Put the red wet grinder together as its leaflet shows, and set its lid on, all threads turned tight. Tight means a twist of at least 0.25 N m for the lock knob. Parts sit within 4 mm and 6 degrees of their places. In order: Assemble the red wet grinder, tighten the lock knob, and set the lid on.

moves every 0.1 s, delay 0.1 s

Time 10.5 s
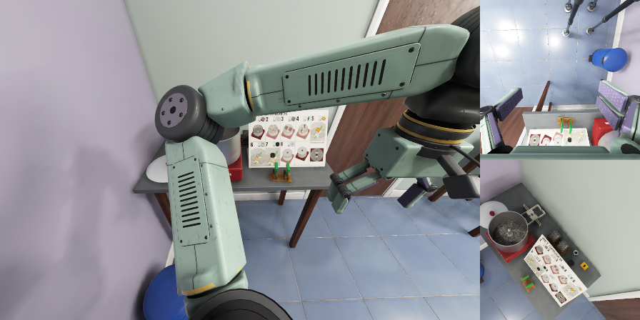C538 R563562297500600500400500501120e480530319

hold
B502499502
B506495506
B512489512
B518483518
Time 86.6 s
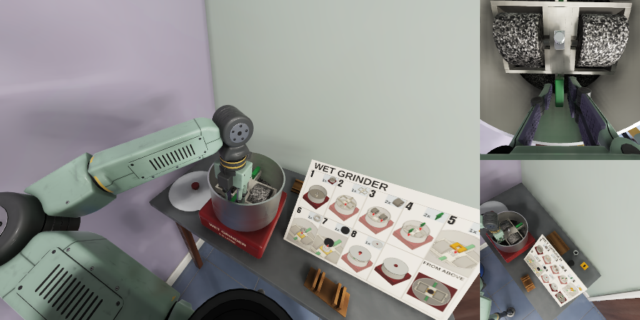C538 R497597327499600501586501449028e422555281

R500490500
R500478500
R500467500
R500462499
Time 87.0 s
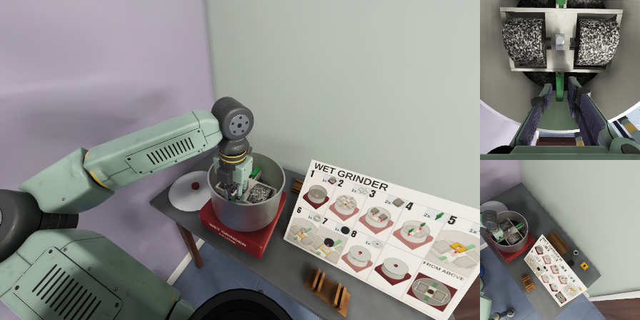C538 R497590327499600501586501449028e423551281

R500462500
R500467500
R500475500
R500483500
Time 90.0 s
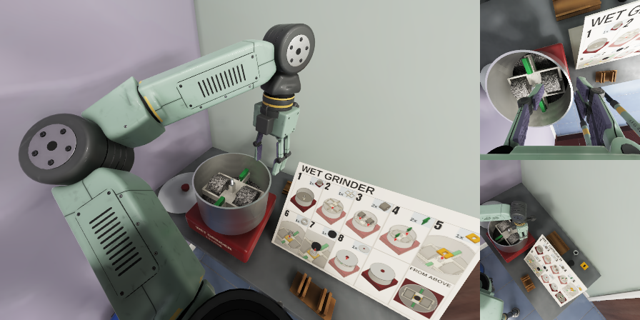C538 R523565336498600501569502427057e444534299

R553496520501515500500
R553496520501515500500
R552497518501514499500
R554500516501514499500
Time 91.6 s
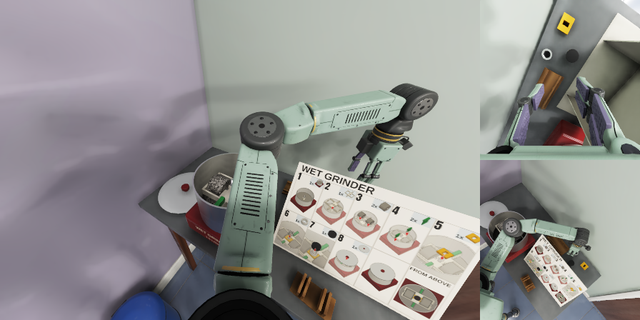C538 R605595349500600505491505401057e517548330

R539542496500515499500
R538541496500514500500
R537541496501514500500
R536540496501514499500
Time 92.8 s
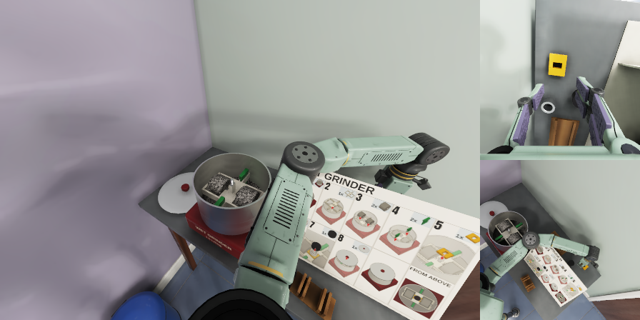C538 R630622346502600506459506409057e539563327

Re503472492
Re504471490
Re505471488
R500500500499500500500e506474487
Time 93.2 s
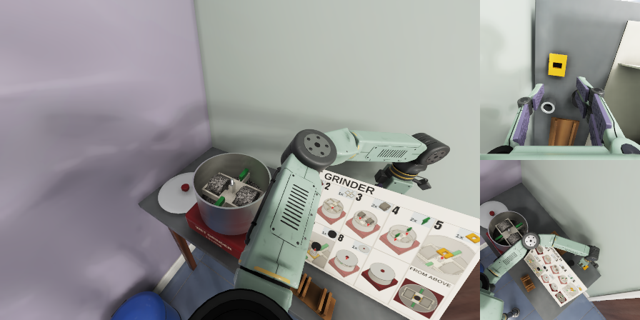C538 R630622346502600506459506409057e540554324

Re508475485
Re508477485
R500499501e506483488
hold
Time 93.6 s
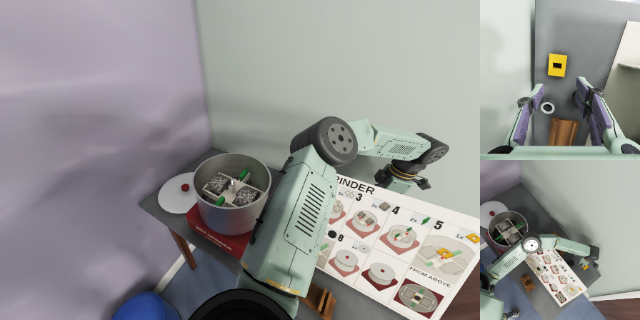C538 R630622346502600505459506409057e543544319

R500500500
hold
hold
R509511498500504500500e506515504
R518521497501507500500e512530507
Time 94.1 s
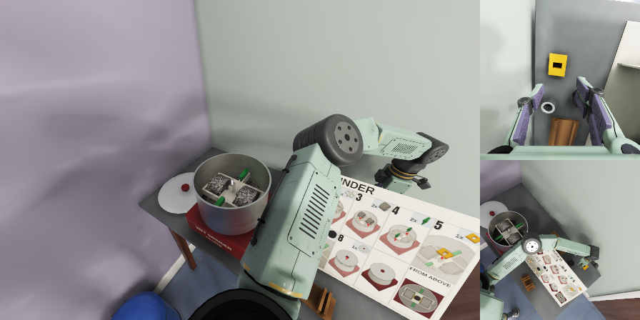C538 R630622346502600505459506409057e545544318

R521525497500508500500e515535506
R517520498500506500500
R510514498501504499500
R504509499
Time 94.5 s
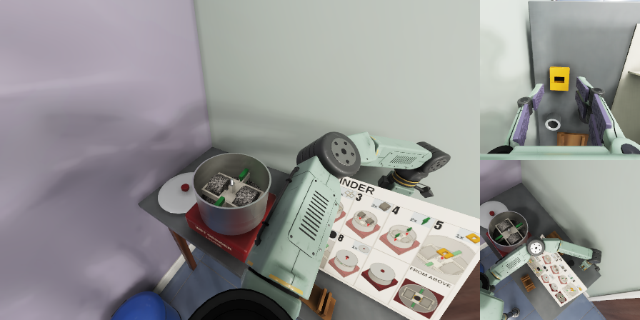C538 R637631345502600505450505414057e550554319

R501505500
R500502500500500500500
hold
hold
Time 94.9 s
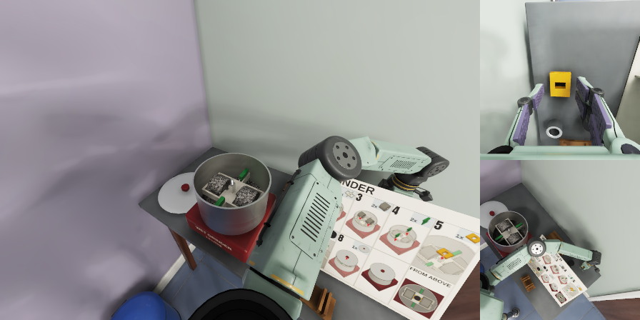C538 R638633344503600506449507414057e550555319

hold
R500501500
R500503501
R500505501
R501505500499500500500
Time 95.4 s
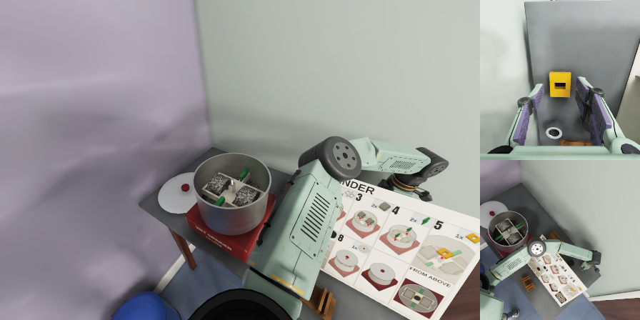C538 R638634345503600506449506414057e550555319

R501505500
R500505500
R499506500
R500505500
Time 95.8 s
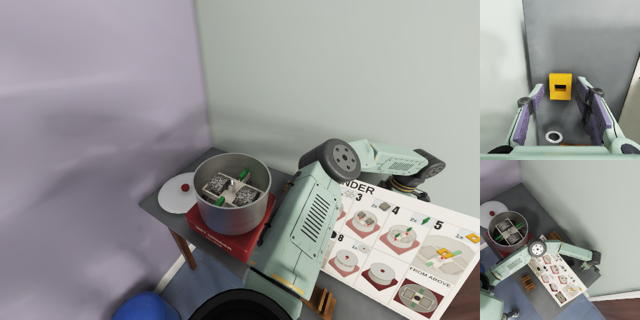C538 R638636345503600505449506414057e551557319

R500505500500500500493
R500505500
R500504500
R500502500
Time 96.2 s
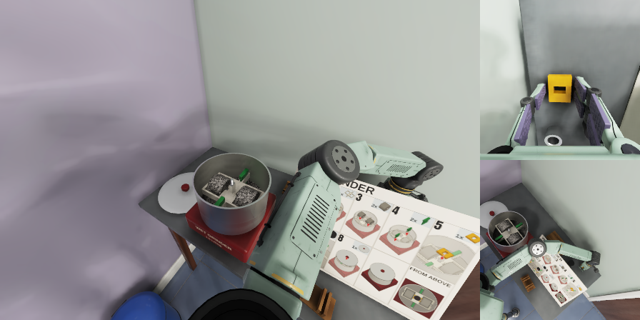C538 R638638345503600505449506414050e551558319

hold
R500500500500500500460
R500500500500500500460
R500500500500500500460
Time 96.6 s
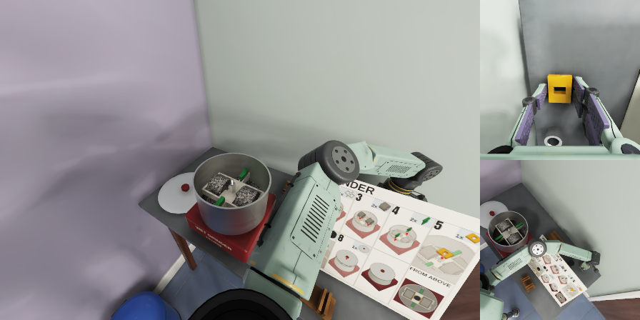C538 R638638345503600505449506414040e551558319

R500500500500500500460
hold
hold
hold
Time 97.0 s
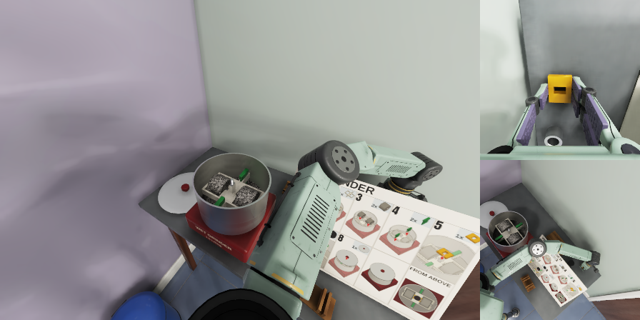C538 R638638345503600505449506414040e551558319

hold
R500490500
R498480500
R489470503
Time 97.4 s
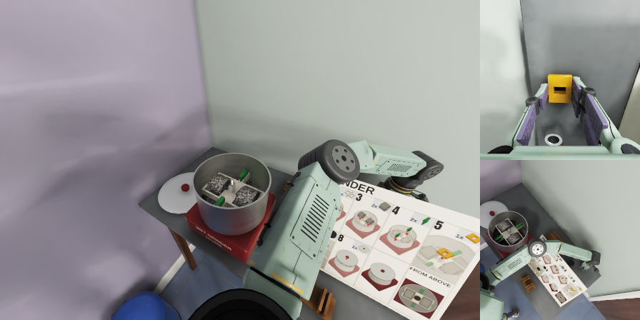C538 R638634345503600505449506414039e550556319

R479467505e476481508
R469463508e465481513
R462461509e458487516
R460460509e456494517
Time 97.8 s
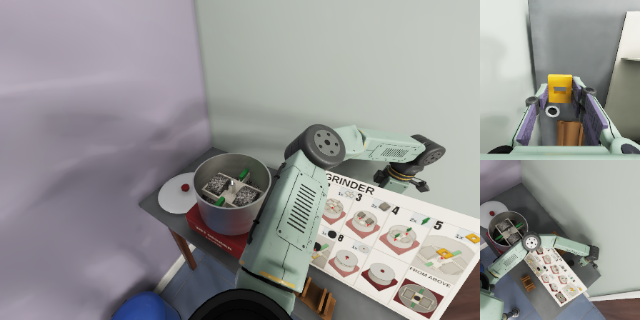C538 R629622347503600505449506414039e542550322

R459459509e456500516
R459460509e458503514
R458461509e460498509
R458462508e462498507
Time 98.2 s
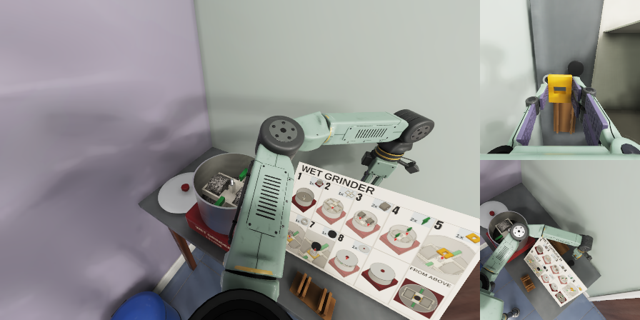C538 R610604351504600505449506414039e519548329

R456461508e462494503
R456463507
R455463506
R455463505
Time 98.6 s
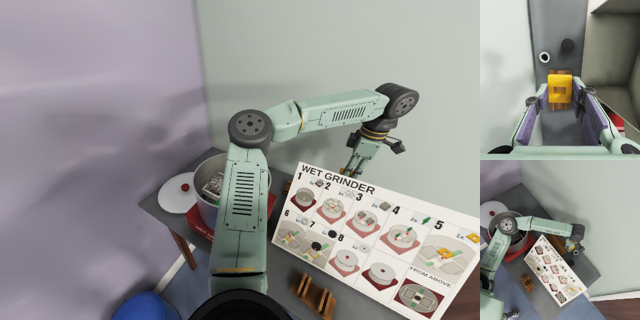C538 R592588354503600505449506414039e504543329

R454465504
R452467503
R451469502499500500500
R450472500
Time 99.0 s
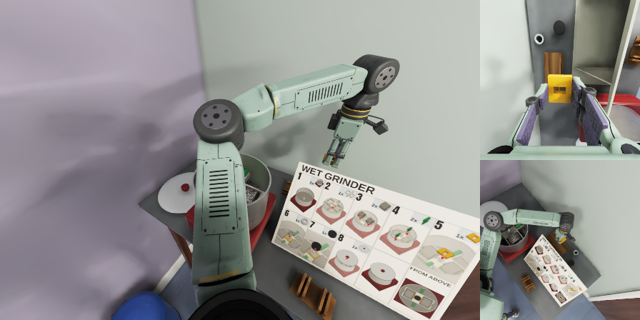C538 R573574355504600505449506414039e488537325

R449474498
R447478495
R446482493
R444487491
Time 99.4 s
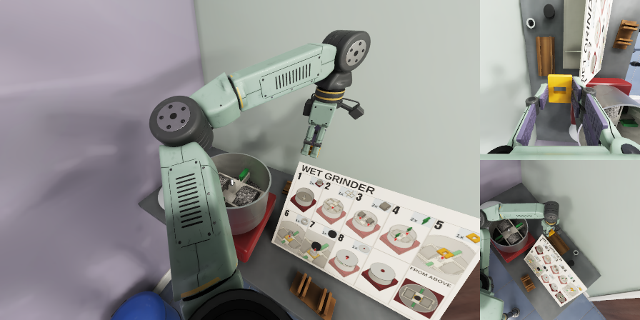C538 R552565353504600505449507414039e470535319

R444493489
R443499486
R444504485e454506471
R445510485e455508469
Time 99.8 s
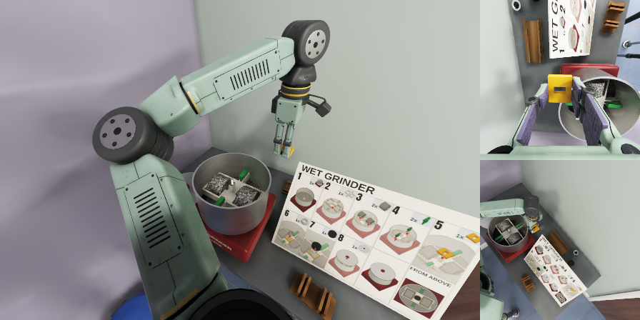C538 R532564348504600505449506414039e456537312

R447515486e458515470
R450520487
R453523489
R460522492e471511469
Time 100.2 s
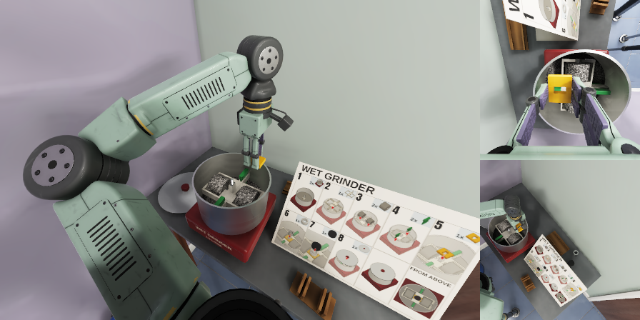C538 R508571342504600505449506414039e435545296

R467522495e477504469
R475519497e484505477
R481517498
R488513499
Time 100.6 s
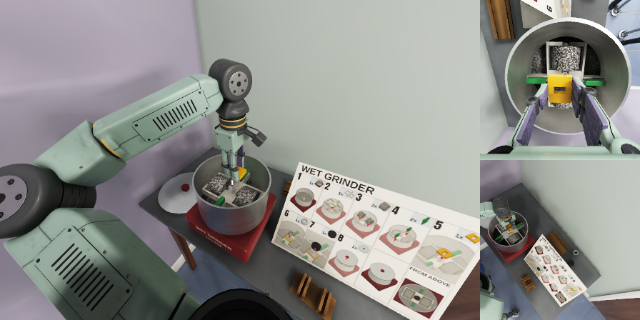C538 R498579341503600504449506414039e428547288

R494509500
hold
R500502500
hold
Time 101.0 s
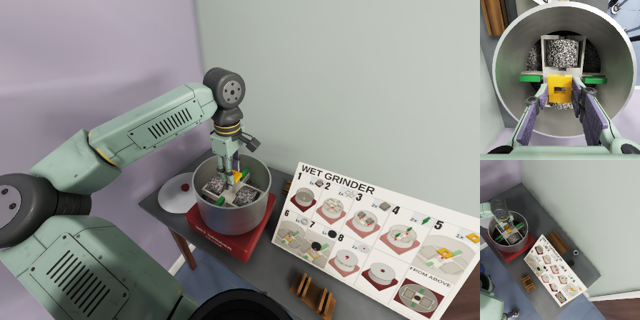C538 R496582341503600504449505414039e426550286

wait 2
R500501499
R500502498
R500504497
R500505498
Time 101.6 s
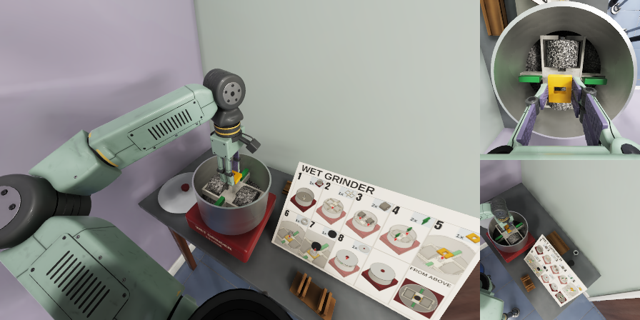C538 R496582340503600504449505414039e426550285

R500506500
R500505500
R500505500
R500505500
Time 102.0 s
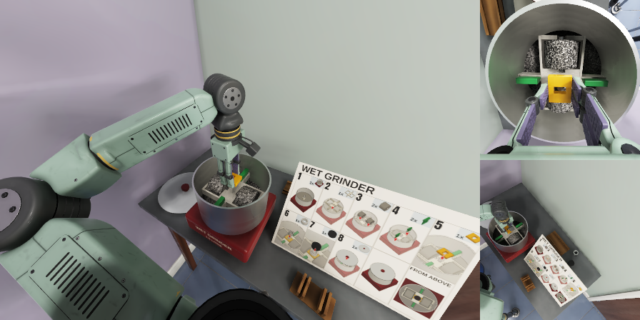C538 R496585340503600504449505414039e425551285

R500506500
R500506500
R500505500
R500505500
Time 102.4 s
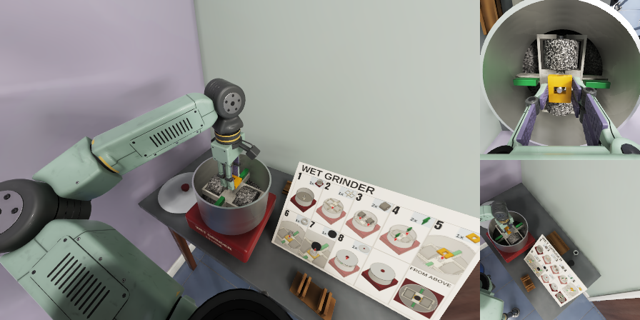C538 R496587340503600504449505414039e425553285

R500506500
R500506500
R500505500
R500505500
